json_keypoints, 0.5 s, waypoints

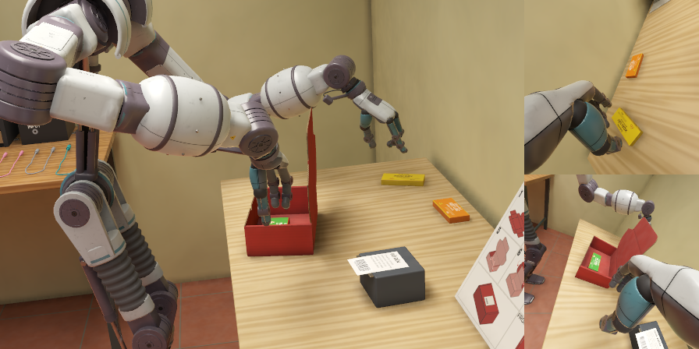R 425 -378 191, 1 0 -100, 34 94 1, 68, tips 21 14 153, 30 102 155, 6 102 155. L 760 188 128, 13 22 -97, -85 53 0, 53, tips 22 -24 153, 29 -123 155, 6 -72 155. Base. Camera 446 -1862 823, -2 94 -35, 100 -1 -8
{"right": {"points": [423.0, -378.5, 310.7, 409.8, -419.5, 190.4, 439.6, -336.8, 191.0], "thumb": [21.1, 13.7, 153.5], "index": [30.0, 101.8, 154.5], "middle": [5.5, 102.2, 154.9]}, "left": {"points": [744.8, 161.5, 243.7, 729.2, 206.8, 127.7, 791.4, 168.3, 127.4], "thumb": [21.8, -24.0, 153.4], "index": [29.4, -123.4, 155.4], "middle": [5.9, -71.7, 154.7]}, "base": [0.0, 0.0, 0.000]}

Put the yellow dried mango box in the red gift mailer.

{"right": {"points": [423.0, -378.6, 310.6, 409.8, -419.6, 190.3, 439.6, -336.9, 191.0], "thumb": [21.2, 13.2, 152.7], "index": [30.0, 101.9, 154.6], "middle": [5.5, 102.3, 154.9]}, "left": {"points": [744.8, 161.2, 243.6, 732.9, 204.1, 127.6, 787.6, 170.3, 127.3], "thumb": [21.7, -29.9, 153.4], "index": [29.5, -127.9, 153.9], "middle": [5.9, -65.2, 154.8]}}
